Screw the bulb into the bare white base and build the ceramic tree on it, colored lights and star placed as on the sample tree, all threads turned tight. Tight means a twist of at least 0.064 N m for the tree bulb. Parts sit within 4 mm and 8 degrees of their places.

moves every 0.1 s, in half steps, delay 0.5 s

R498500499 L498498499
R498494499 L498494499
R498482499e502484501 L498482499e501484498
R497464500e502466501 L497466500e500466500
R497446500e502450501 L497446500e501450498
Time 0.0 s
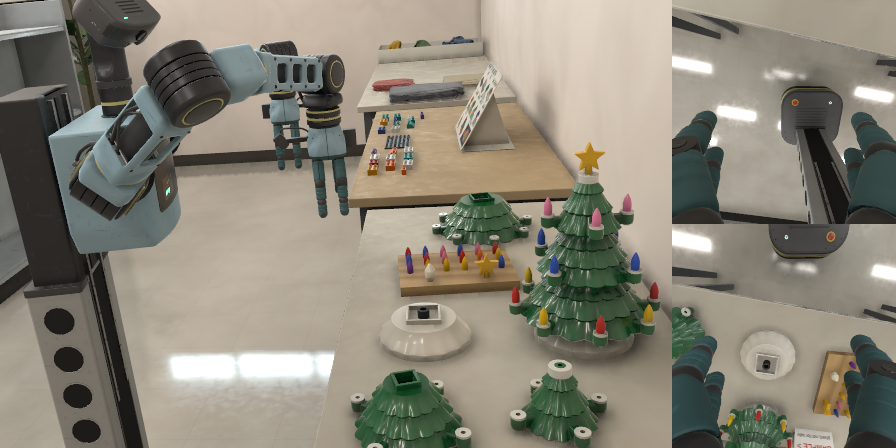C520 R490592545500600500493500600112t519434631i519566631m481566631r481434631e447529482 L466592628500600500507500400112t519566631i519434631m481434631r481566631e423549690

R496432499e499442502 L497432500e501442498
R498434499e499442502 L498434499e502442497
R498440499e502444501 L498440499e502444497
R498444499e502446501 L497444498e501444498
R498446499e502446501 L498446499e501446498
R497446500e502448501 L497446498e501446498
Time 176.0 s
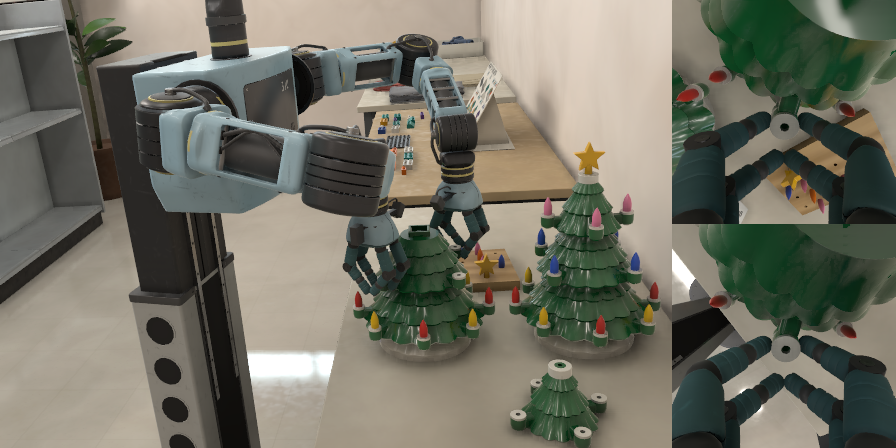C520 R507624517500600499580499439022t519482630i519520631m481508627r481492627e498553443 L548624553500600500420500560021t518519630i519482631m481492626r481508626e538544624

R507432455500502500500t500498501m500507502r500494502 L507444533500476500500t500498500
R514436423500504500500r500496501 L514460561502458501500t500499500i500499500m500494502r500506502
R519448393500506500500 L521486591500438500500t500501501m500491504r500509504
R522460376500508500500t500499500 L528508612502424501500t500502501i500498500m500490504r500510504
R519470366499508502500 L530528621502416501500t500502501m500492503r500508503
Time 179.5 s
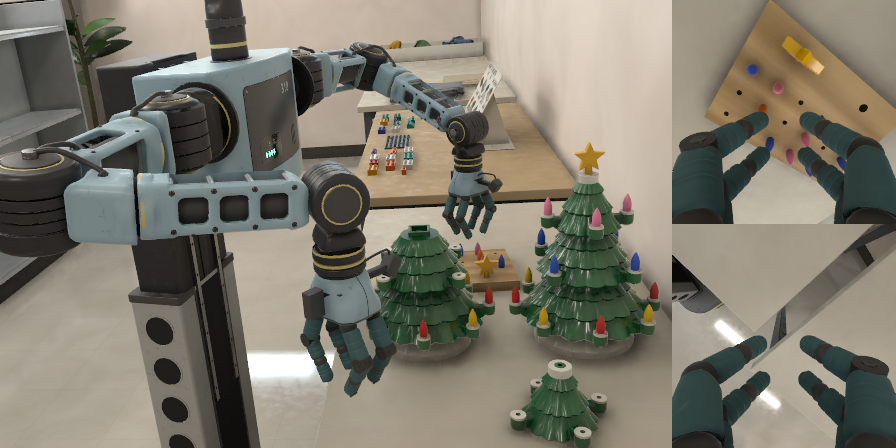C520 R495610427500600500566500425027t519478631i519521631m481521630r481479630e420546414 L562634602500600500416500446026t518521631i519479631m481479631r481521631e512548651

B459507498
B470505498
B486502499
R513506493
hold
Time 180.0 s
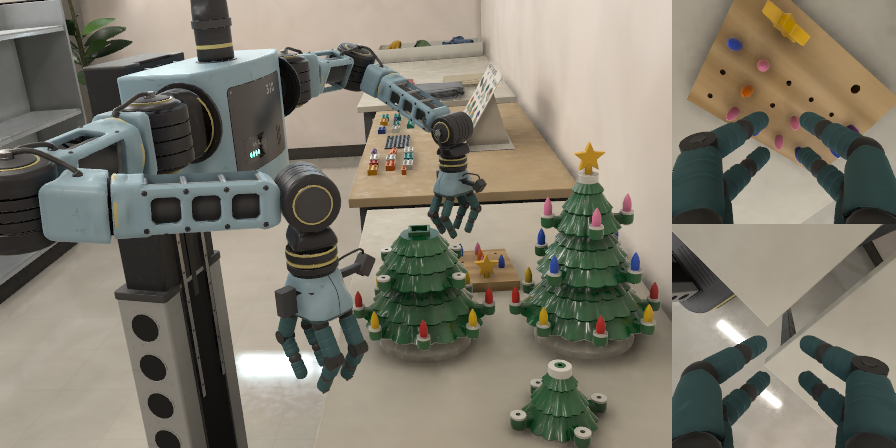C520 R484610432500600500566500425027t519478631i519521631m481521630r481479630e410546419 L552634607500600500416500446026t518521631i519479631m481479631r481521631e503548656

hold
hold
hold
hold
hold
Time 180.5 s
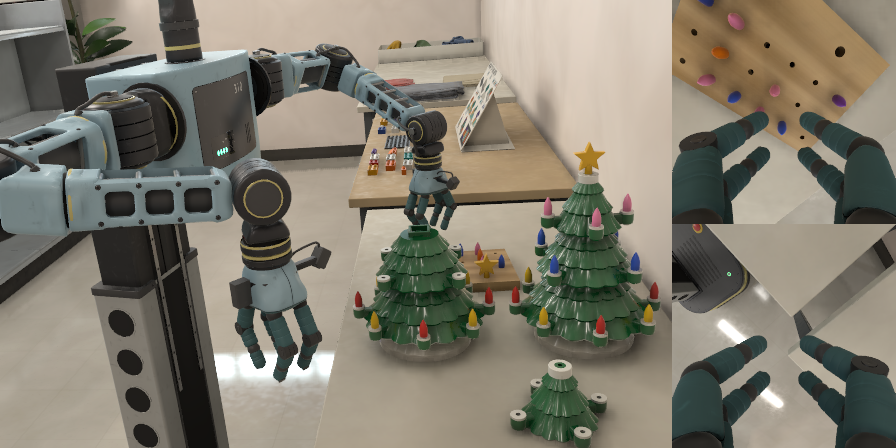C520 R474611437500600500566500425027t519478631i519521631m481521630r481479630e399546425 L543634611500600500416500446026t518521631i519479631m481479631r481521631e493548661

hold
hold
hold
L512504514500504500500t500499499
L532512527500508500500t500494498i500506498m500507498r500493498
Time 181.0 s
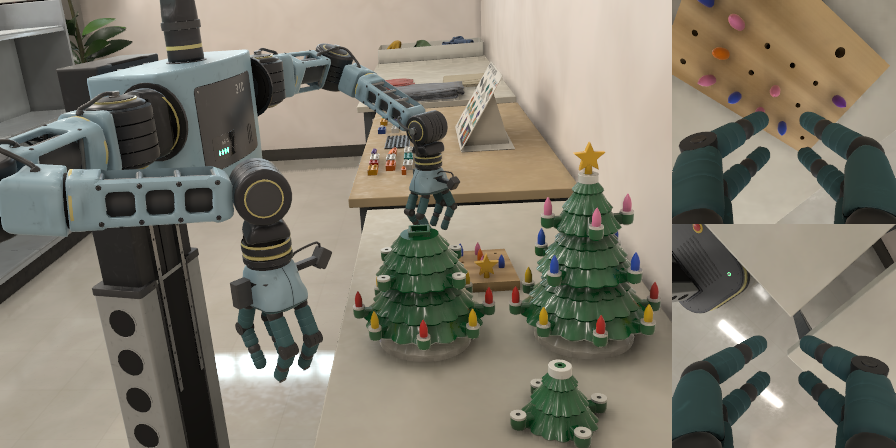C520 R474610437500600500566500425027t519478631i519521631m481521630r481479630e399546425 L542634611500600500416500446026t518521631i519479631m481479631r481521631e493548661

L554528541500512500500t500498500i500502500m500502500r500498500
L565540550500514500500t500494499i500509498m500509498r500491498
L559544545501514498500t500502501i500498501m500499501r500501501
L545540537501512498500i500498501m500498501
L527528523t500503501
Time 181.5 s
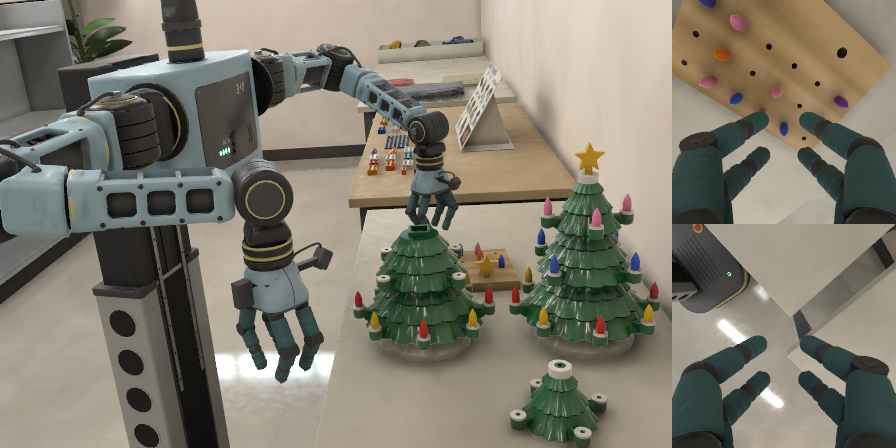C520 R474610437500600500566500425027t519478631i519521631m481521630r481479630e399546425 L544634612500600500415500447025t518520631i519479631m481479631r481521631e493548661

hold
hold
hold
hold
L502502501
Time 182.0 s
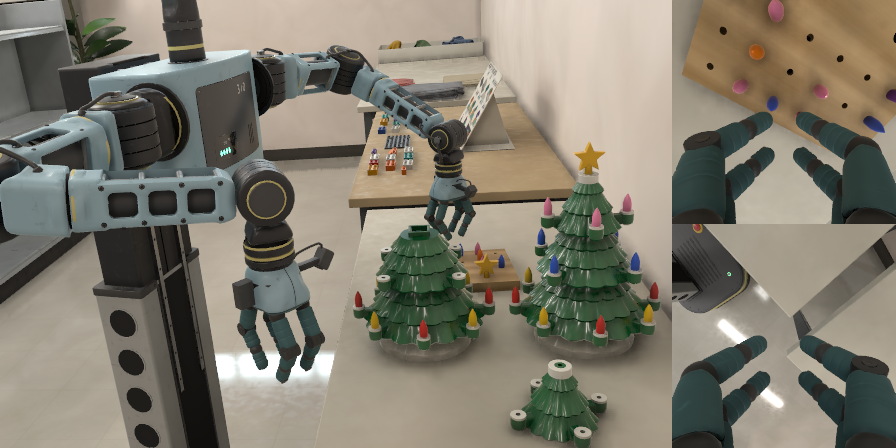C520 R474610437500600500566500425027t519478631i519521631m481521630r481479630e399546425 L554642620499600500411499455020t518518631i519482630m481483631r481517631e498550657

L506506502
L506514502
L504520501
L502530501
L500534500
L500532500
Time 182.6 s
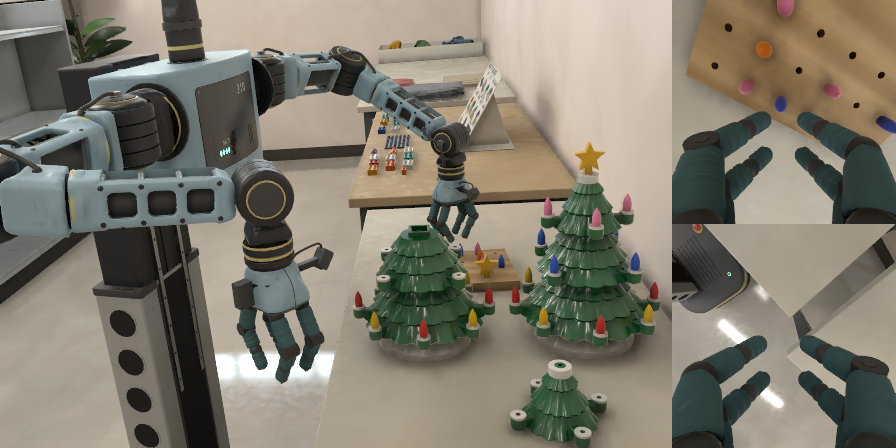C520 R474610437500600500566500425027t519478631i519521631m481521630r481479630e399546425 L556643621500600500410500455021t518519631i519481631m481482631r481518631e499550657

L500526500
hold
hold
L497502500
hold
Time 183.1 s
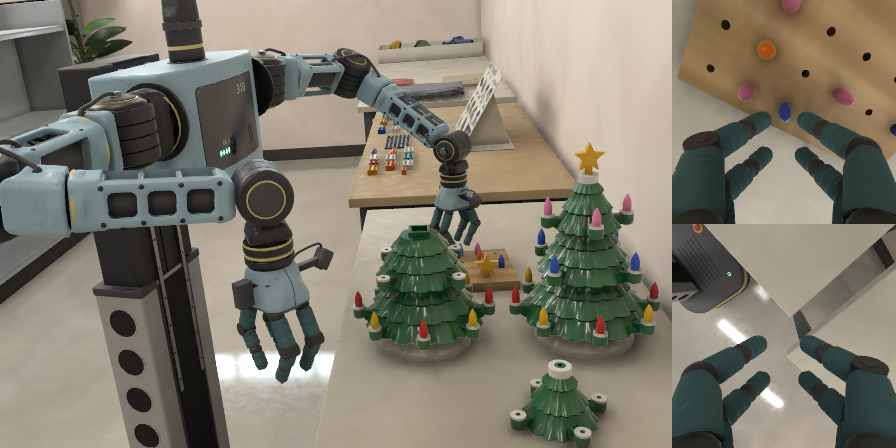C520 R474610437500600500566500425027t519478631i519521631m481521630r481479630e399546425 L557648622500600500410500455022t518519631i519481631m481481631r481518631e501551655

hold
hold
Lt500495500i500504500m500505500r500495500
L497498500498502499500
Lt500495500i500504500m500505500
L497498500500500500500t500495500i500504500m500505500r500495500
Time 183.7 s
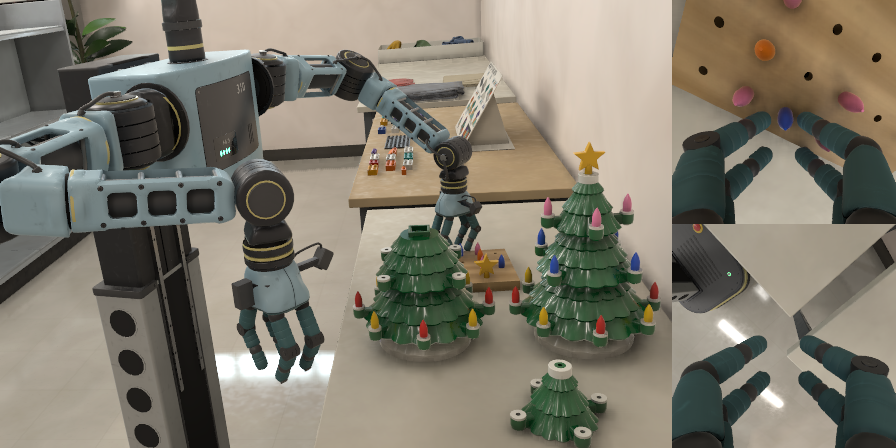C520 R474610437500600500566500425027t519478631i519521631m481521630r481479630e399546425 L557651621500600500410500455022t518519631i519481631m481481631r481518631e503553653

L497500500500500500500i500504500
L497498500t500499500i500501500m500501500r500499500
L497488500t500496498i500506498m500505498r500495498
L499478502t500492496i500512495m500510495r500491495
L499466502500498500500t500490495i500515493m500513494r500488494
L497460500
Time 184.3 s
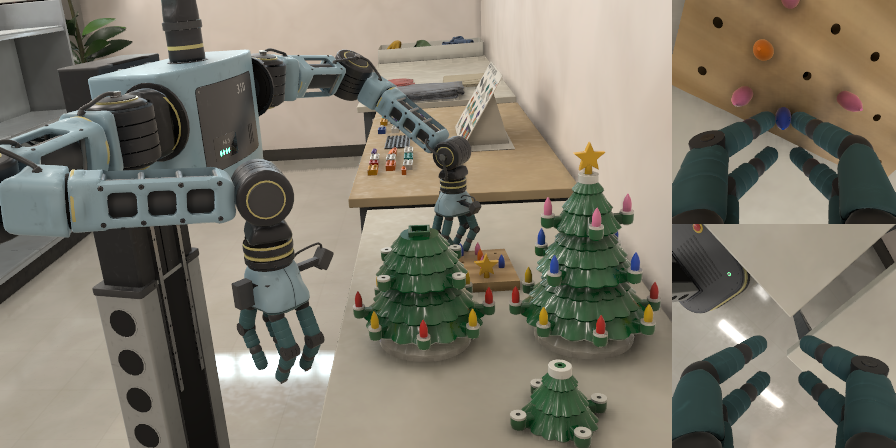C520 R474610437500600500566500425027t519478631i519521631m481521630r481479630e399546425 L557651621500600500410500456011t518513632i519485631m481488631r481513631e502553654

L497466500t500491497i500515494r500492497
L497480500
hold
hold
hold
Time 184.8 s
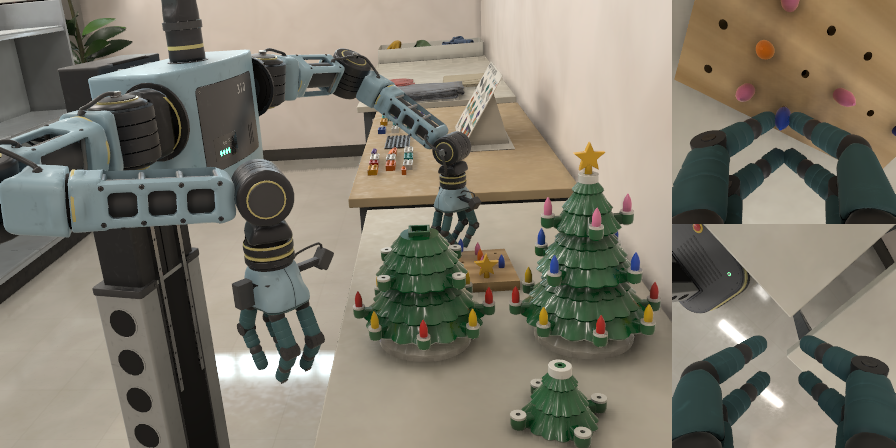C520 R474610437500600500566500425027t519478631i519521631m481521630r481479630e399546425 L557648621500600500410500456008t518511630i519486631m481494628r481506628e501552655

L496478489500502500500t500493497i500513495m500506497r500493497
L493456472500504500500t500494498i500511496m500504499r500496499
L488436446500508500500t500496498i500509497m500502499r500498499
L482426421500512500500t500497499i500508498m500501500r500499500
L480424401500516500500i500507498m500501500r500499500e521480486
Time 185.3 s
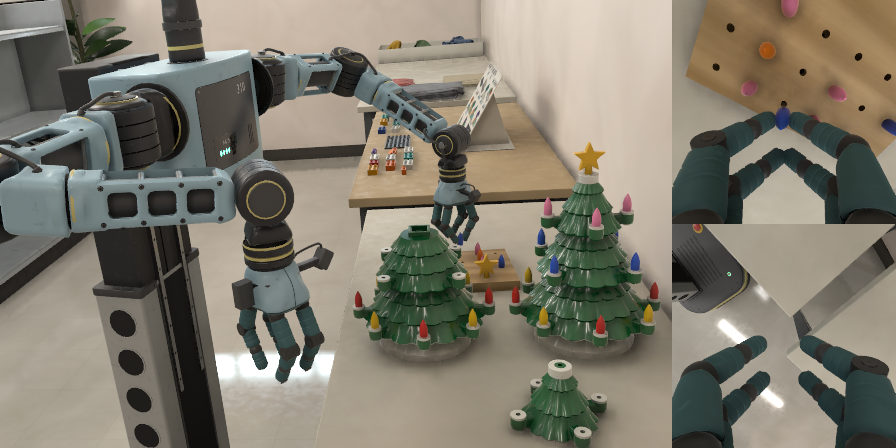C520 R474610437500600500566500425027t519478631i519521631m481521630r481479630e399546425 L557645621500600500411500455008t518511631i519486631m481494628r481506629e500551656

L478424390500518500500t500497499i500506498m500500501r500501500
L477428385500518500500
L477430382500518500500t500497499i500505498m500499500
L477432379500518500500
L475434378499518502500t500498499
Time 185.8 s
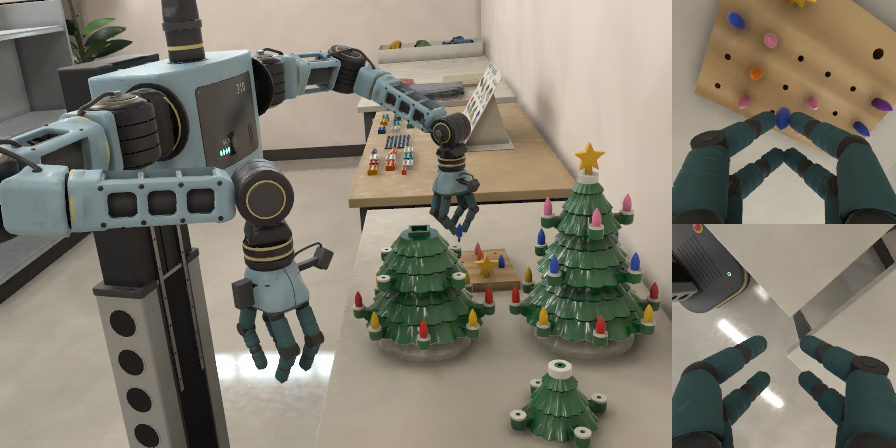C520 R474610437500600500566500425027t519478631i519521631m481521630r481479630e399546425 L555635613500600500409500459009t518512631i519486631m481493629r481507629e500549656

L474438377499520502500r500501500
L474442377499520502500e556476424
L475446375499520502500
L476454376500518500500
L478474390498516499500
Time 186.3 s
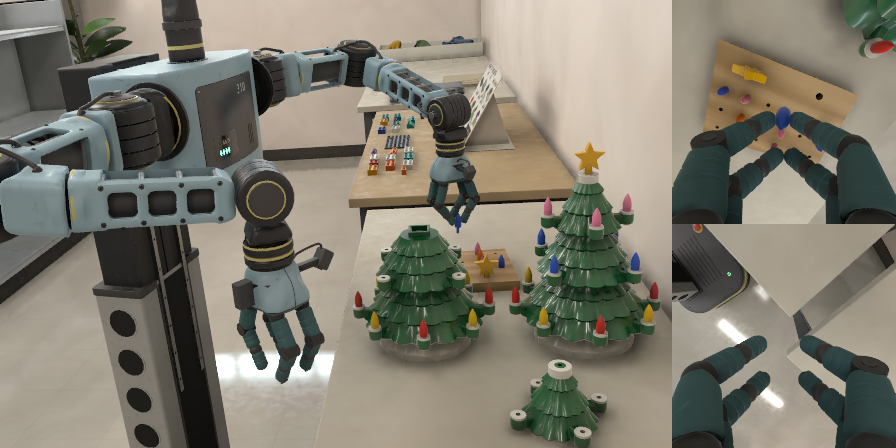C520 R474610437500600500566500425027t519478631i519521631m481521630r481479630e399546425 L551621589501600500404501471010t518512631i519485631m481492630r481508629e507546650

L481498410498514499500
L486512439
L492516464
L495510484
L496506495499502502500
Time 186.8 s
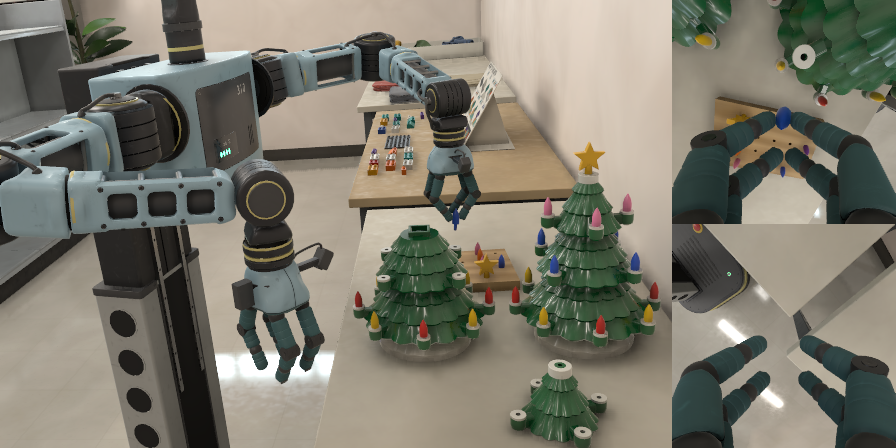C520 R474610437500600500566500425027t519478631i519521631m481521630r481479630e399546425 L547610564500600501401500484010t518512631i519486631m481492630r481509629e517542636

hold
hold
L499500502498500499500
hold
hold
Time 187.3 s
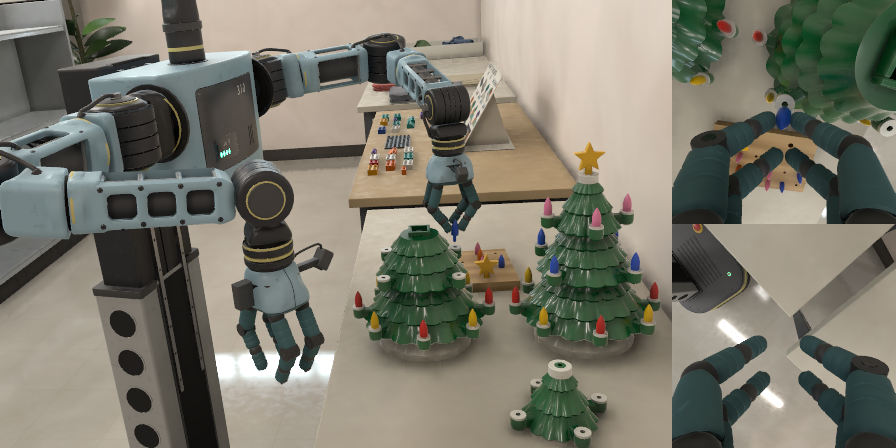C520 R474610437500600500566500425027t519478631i519521631m481521630r481479630e399546425 L545612554501600500401501489010t518512631i519486631m481492630r481509629e522542626

Re504488498 L500504503t500496499i500507498m500501500r500498500e501494496
L500510503t500493498i500511496m500506498r500493498
L500514503t500490496i500515493m500510495r500490495
L499518504i500515493r500491496
L499520504i500516493m500509495r500491496
L499520502m500509496
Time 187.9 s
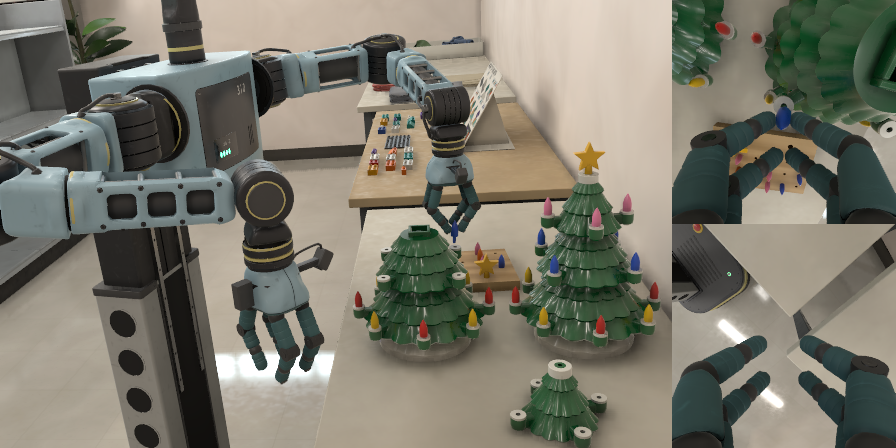C520 R474610437500600500566500425027t519478631i519521631m481521630r481479630e399546425 L545612554501600499401500489010t518512631i519486631m481492630r481509629e522542626

L499520502
L499516502
hold
hold
hold
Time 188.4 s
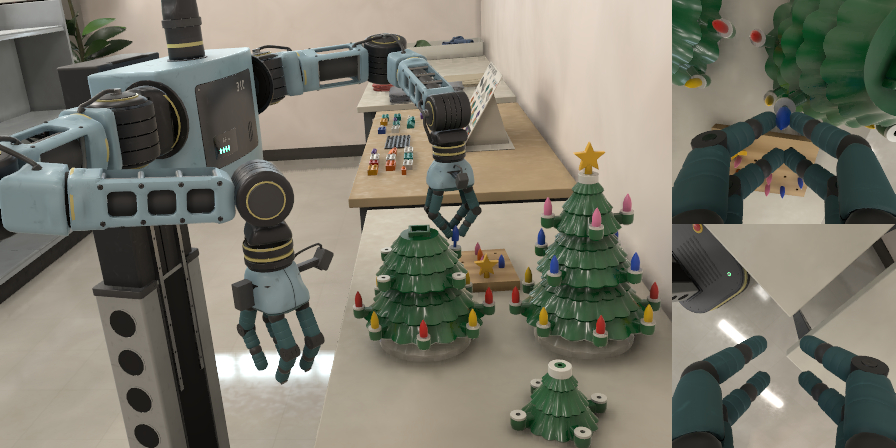C520 R474610437500600500566500425027t519478631i519521631m481521630r481479630e399545425 L545615554500600499401500489008t518511631i519487631m481494629r481506629e522542625

L499502502500502500500t500495498i500508497m500504498r500496498
Lt500501500i500501500m500499500r500499500
Lt500502500i500498500m500498500r500502500
L499500502t500504500i500496500m500496500r500504500
L498492503500498500500t500505500i500493500m500492501r500508501
